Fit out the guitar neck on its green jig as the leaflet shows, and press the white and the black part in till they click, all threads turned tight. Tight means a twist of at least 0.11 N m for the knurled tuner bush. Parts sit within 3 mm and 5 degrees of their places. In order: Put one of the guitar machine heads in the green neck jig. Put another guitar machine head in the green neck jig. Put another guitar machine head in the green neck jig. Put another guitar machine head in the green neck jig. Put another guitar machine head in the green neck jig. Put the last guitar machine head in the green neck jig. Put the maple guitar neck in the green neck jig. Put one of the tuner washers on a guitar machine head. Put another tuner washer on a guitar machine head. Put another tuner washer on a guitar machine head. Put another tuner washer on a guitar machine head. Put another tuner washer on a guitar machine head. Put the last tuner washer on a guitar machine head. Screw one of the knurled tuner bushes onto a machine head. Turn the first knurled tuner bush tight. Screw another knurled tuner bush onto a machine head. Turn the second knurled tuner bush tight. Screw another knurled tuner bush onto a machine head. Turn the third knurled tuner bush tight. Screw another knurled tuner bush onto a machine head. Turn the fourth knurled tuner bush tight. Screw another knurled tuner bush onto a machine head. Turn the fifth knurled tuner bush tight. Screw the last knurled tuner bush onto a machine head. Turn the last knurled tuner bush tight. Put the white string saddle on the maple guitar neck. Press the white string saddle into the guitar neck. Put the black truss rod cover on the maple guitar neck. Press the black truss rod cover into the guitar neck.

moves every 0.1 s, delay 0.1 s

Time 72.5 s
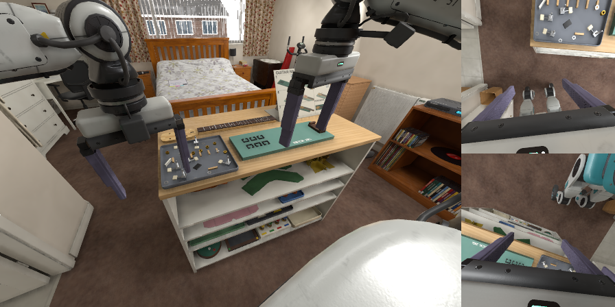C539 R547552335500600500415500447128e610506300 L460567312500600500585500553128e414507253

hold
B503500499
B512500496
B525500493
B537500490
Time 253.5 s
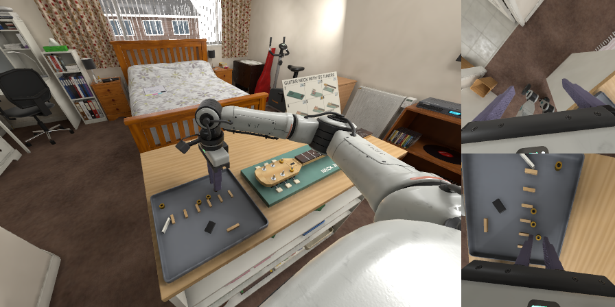C539 R489608343500600500453500588026e563550332 L384569264500600500518500598128e378516191

hold
R500503500
R500507500
R500512500500501500500
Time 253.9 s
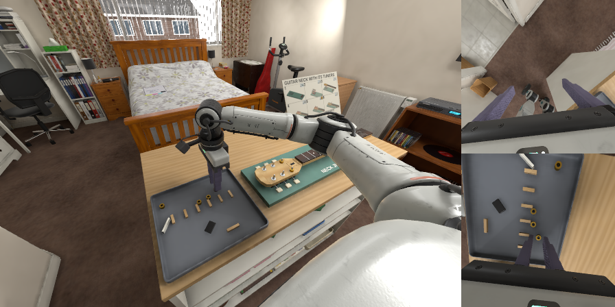C539 R489609343500600500454500589026e563551332 L384568264500600500518500598128e378516191

R500514501
R500511501
R500505500500500500474
hold
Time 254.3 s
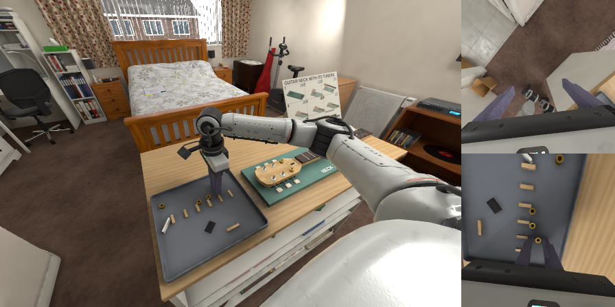C539 R489614344500600500455500589026e563553332 L384568264500600500518500598128e378516191

R500501499
hold
hold
hold
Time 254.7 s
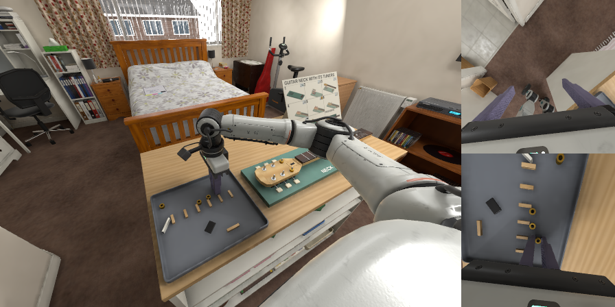C539 R489615343500600500455500589015e563553332 L384568264500600500518500598128e378516191

hold
hold
R500493500
R502484501500498500500
R509470502500492500500
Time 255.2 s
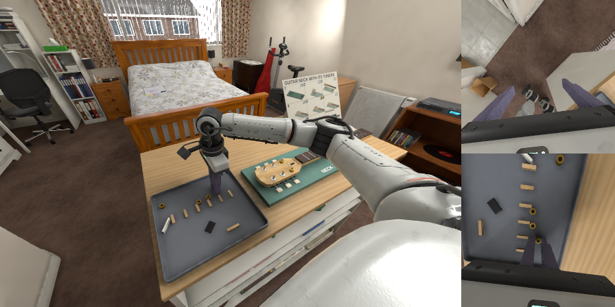C539 R489611343500600500454500589015e563551332 L384569264500600500518500598128e378516191

R518461503500483500500
R533464506500469500500
R546474508500457500500
R554486509499451499500
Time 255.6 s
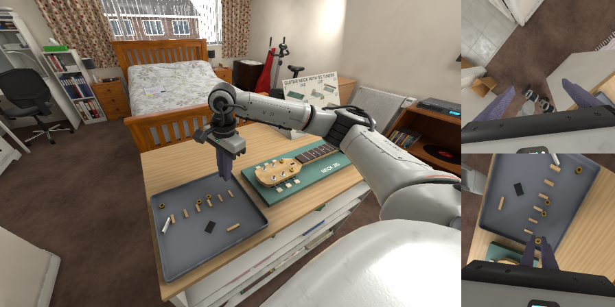C539 R503597346499600501420499560015e575545331 L384569264500600500518500598128e378516191

R555495510499449499500
R555500510500448499500
R555501509500448499500
R554500509500449499500
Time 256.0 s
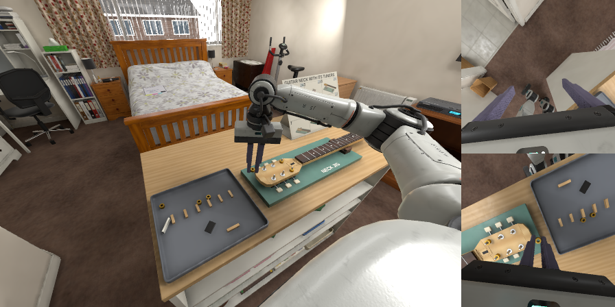C539 R527596350500600500401500488015e595543322 L384568264501600500518500598128e378516191

R550500509500452499500
R539500506500463499500
R525500504500475500500
R512500502500487500500
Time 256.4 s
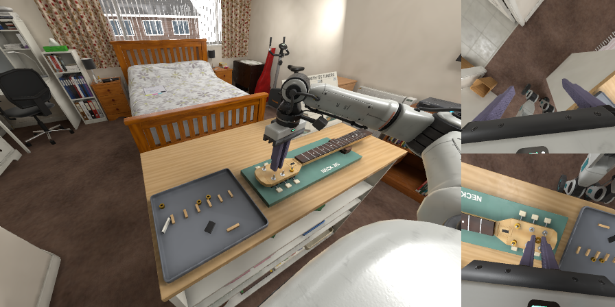C539 R544596352500600500423500437015e607540313 L384568264500600500518500598128e378516191

R503500501500496499500
hold
hold
hold
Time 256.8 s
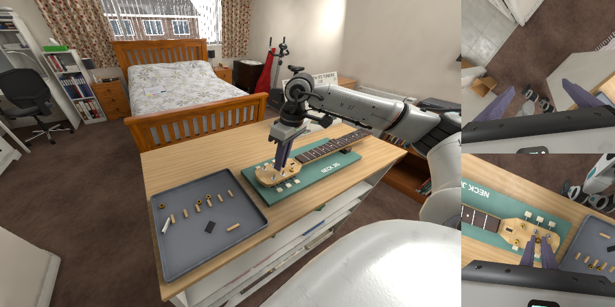C539 R545596353501600500425500434015e607540313 L384569264500600500518500598128e378516191

R500500503
R499500507
R497500514
R496501520500499500500
R496503520
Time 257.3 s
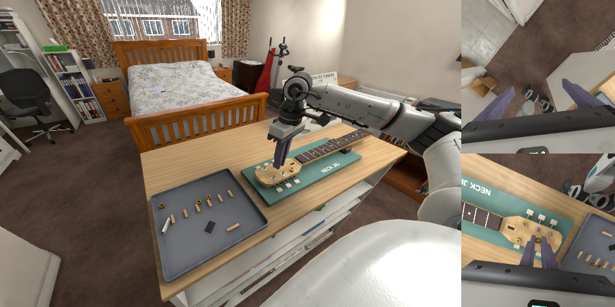C539 R544596357500600500425500434015e604541316 L384568264500600500518500598128e378516191

R497505517
R499507511
R500508505501500501500
R500509501
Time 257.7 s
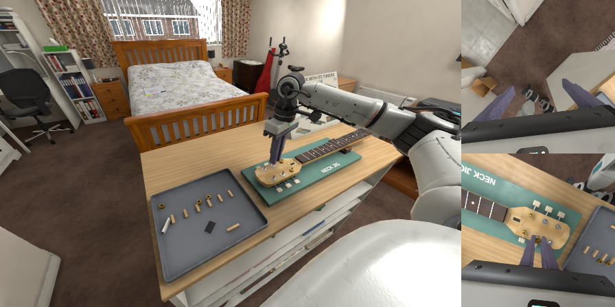C539 R543598363500600499425500433015e602542318 L384568264500600500518500598128e378516191

R500510500
R500509500
R500507500
hold
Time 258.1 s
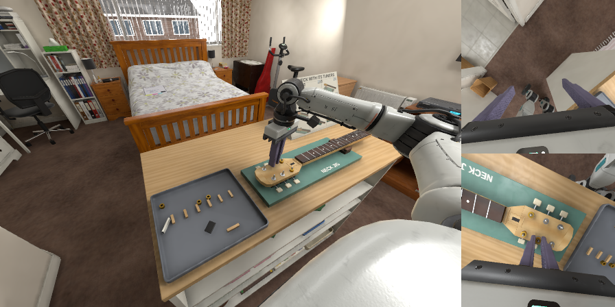C539 R543602363499600500425500433015e602543317 L384569264500600500518500598128e378516191

hold
R500502500500524500500
R500502500500549500500e501496500
R500502500499558500500
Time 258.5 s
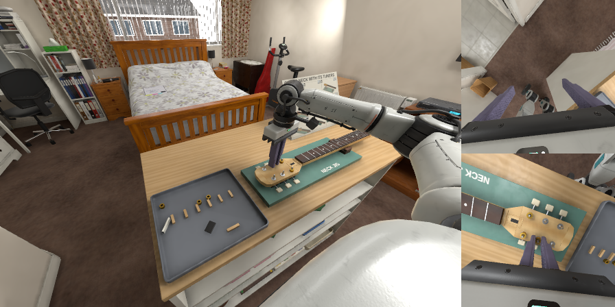C539 R543602363500600501412500453015e602542317 L384569264500600500518500598128e378516191

R500502500499558500500
R500502500500559500500
R500502500500559500500
R500502500500559501500
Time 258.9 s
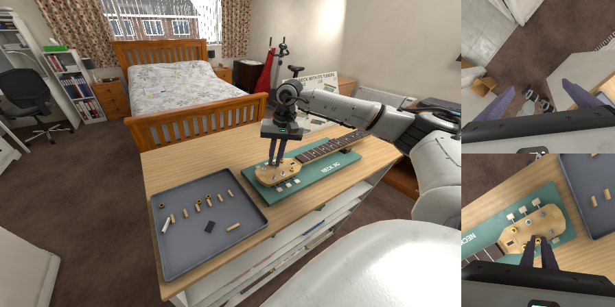C539 R543602363500600500407500538015e602542318 L384568264500600500518500598128e378516191

R500502500500559501500
R500502500500559500500
R500502500500559500500
R500502500500559500500
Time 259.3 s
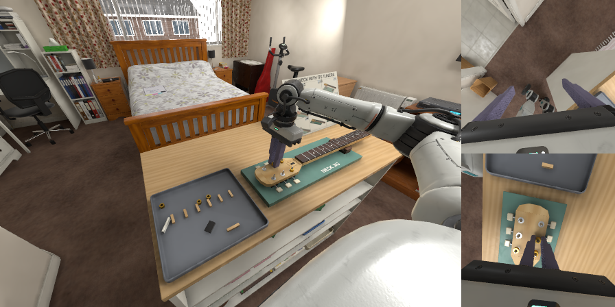C539 R543602363500600500470500595015e602543318 L384568264500600500518500598128e378516191

R500502500500559500500
R500502500500559500500
R500502500500559500500e502496499
R500502500500559500500
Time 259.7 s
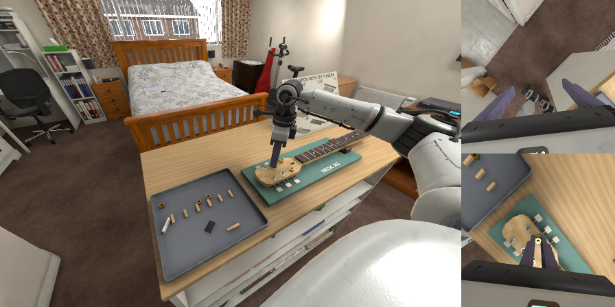C539 R543602363500600500554500584015e602543318 L384568264500600500518500598128e378516191

R500502500500559500500
R500501500500559500500
R500501500500559500500
R500501500500558500500
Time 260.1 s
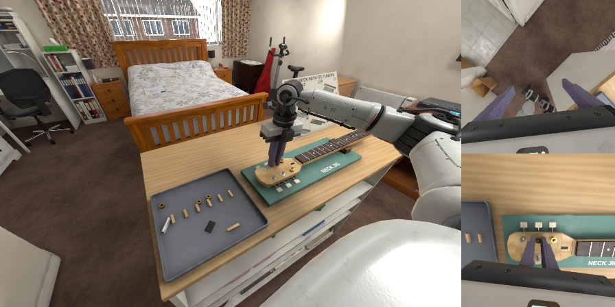C539 R543602363500600500599500511015e602543317 L384568264500600500518500598128e378516191

R500501500500558500500
R500501500500559500500
R501501500500559500500
R501501500500558500500
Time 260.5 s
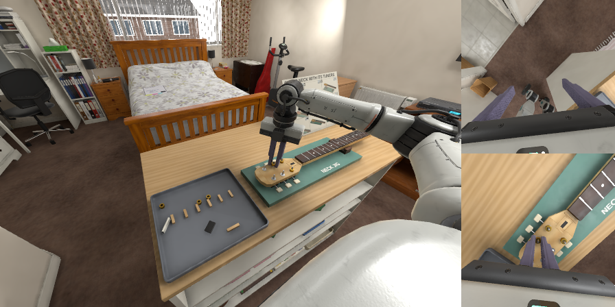C539 R543602363500600500572501431015e602543317 L384568264500600500518500598128e378516191

R500501500499558500500
R500501500499558500500
R500501500499555500510e499497501
R500501499500539500509
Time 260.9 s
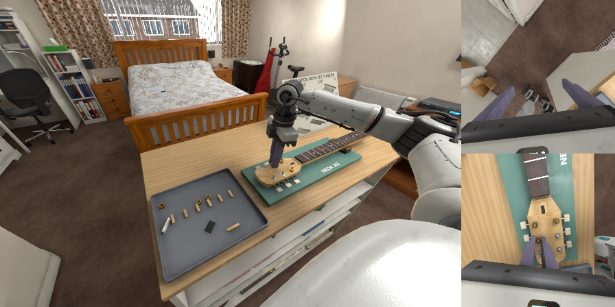C539 R543602363500600500494500400015e602543317 L384568264500600500518500598128e378516191

R501501499500517500500
R500501500500484500500
R500500501500456500500
R499499500500444500500
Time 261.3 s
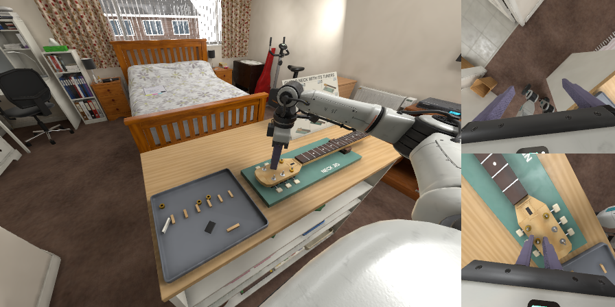C539 R543603363500600500490500401024e602544317 L384569264500600500518500598128e378516191

R500499500500442500500
R500500500500441500500
R500500500500441500500
R500500500500442500500
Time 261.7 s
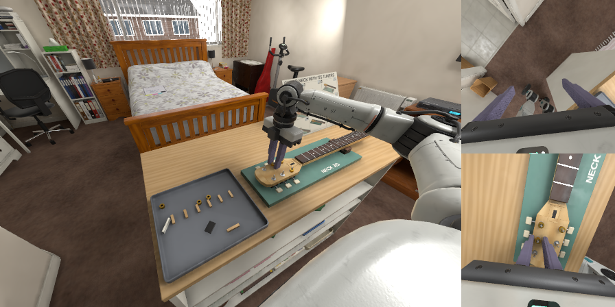C539 R543603363500600500570500428024e602544317 L384569264500600500518500598128e378516191

R500500500500442500500
R500500500500442500500
R500500500501442500500
R500500500501442500500e502497499
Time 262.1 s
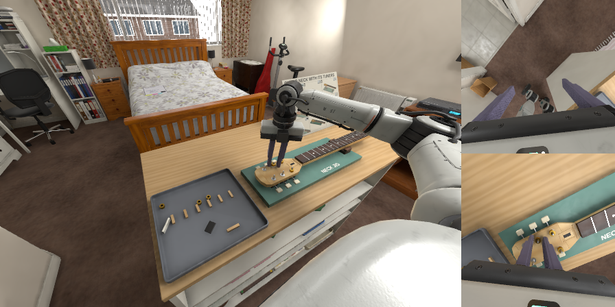C539 R543603363500600500600500508024e602544317 L384569264500600500518500598128e378516191

R500500500500442500500
R500500500500442500500
R500500500500441500500
R500500500500441500500
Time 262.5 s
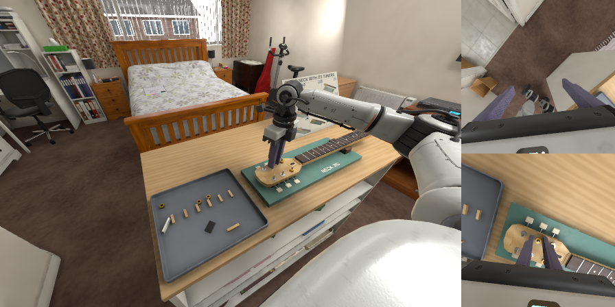C539 R543602363500600500558500582024e602543317 L384568264500600500518500598128e378516191

R500500500500442500500
R500500500500442500500
R500499500500442500500
R500500500500442500500e501495500
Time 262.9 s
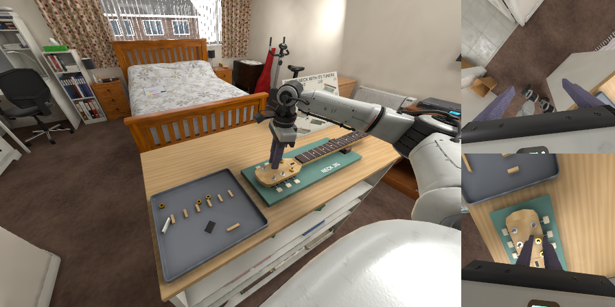C539 R543602363500600500474500596024e602543317 L384568264500600500518500598128e378516191

R500500500500442500500
R500499500500442500500
R500500500500442500500
R500500500500442500500
